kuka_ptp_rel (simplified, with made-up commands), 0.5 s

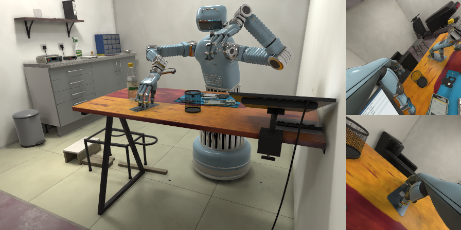R joints 102 41 -80 86 -130 49 -121, 726 80 743, 1 1 -100, 90 45 1, 59, tips 15 74 128, 25 144 127, 7 155 127, -11 156 122, -28 156 103. L joints 33 84 39 125 82 -100 37, 499 331 970, 0 0 -100, -100 0 0, 108, tips 16 -23 126, 25 -155 127, 7 -155 127, -11 -156 122, -28 -156 103. Torso joints 159. Camera 1383 1036 1067, -61 -72 -33, -76 65 -3

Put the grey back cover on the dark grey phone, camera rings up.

R: PTP_REL {A1 -2.10, A2 9.22, A3 -0.08, A4 12.57, A5 1.22, A6 -3.45, A7 -3.51}
R: GRIP(47.8)
R: SET_thumb({thumb_x 1.5, thumb_y 11.3, thumb_z -3.5})
L: PTP_REL {A1 -0.05, A2 -0.07, A3 0.11, A4 0.01, A5 -0.01, A6 -0.07, A7 -0.04}
